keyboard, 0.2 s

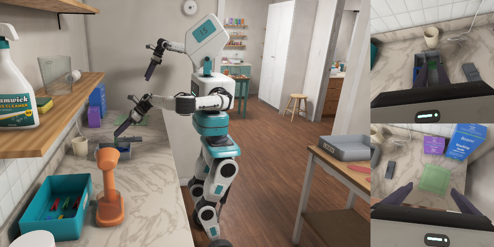R -265 338 1868, -44 90 -9, -19 0 98, 128. L -357 545 1322, -70 71 -9, -13 0 99, 27. Base. Camera 666, 1 34 94, 100 -2 0

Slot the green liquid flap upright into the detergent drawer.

L> f4 x27
